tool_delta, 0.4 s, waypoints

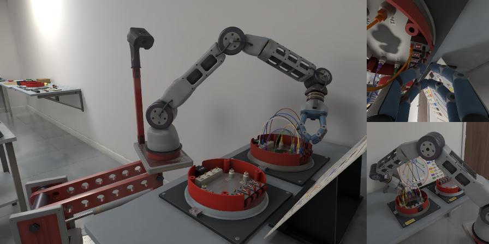R 463 308 839, -29 79 -55, 89 1 -46, 7, tips 18 -10 146, 18 13 146, -18 4 146, -18 -5 146. Base. Camera 414, -1 27 96, 100 2 0

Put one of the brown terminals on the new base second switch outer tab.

R510481523526500535501t500499500i500500500m500460468r500540468 B500500500
